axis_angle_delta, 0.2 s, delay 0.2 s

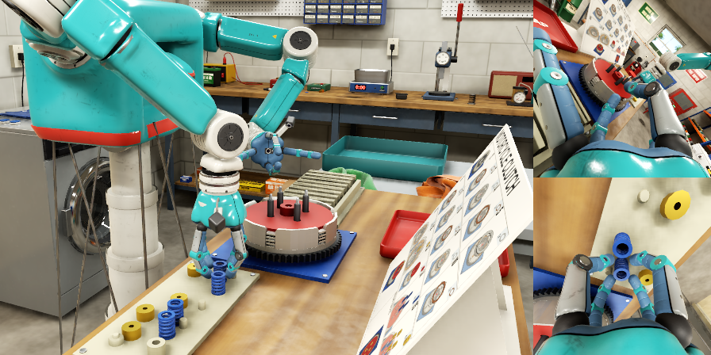R 388 -391 884, 0 -1 -100, -90 44 0, 33, tips 0 -23 123, 23 0 123, 0 23 123, -23 0 123. L 388 -44 979, 52 -85 1, 0 2 100, 12, tips 0 13 123, 96 0 109, 0 -13 123, -93 0 111. Base. Camera 657 -1074 1242, -26 92 -28, 96 28 2

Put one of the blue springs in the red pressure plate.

right position: 0.0 0.0 0.0; gripper: 2.1; thumb: 0.0 0.7 0.0; index: -0.6 0.0 0.0; middle: 0.0 -0.7 0.0; ring: 0.6 0.0 0.0
left position: 0.0 0.0 0.0; gripper: 1.2; thumb: 0.0 0.0 0.0; index: 0.0 0.0 0.0; middle: 0.0 0.0 0.0; ring: -0.3 0.0 -0.3
base: 0.0 0.0 0.0
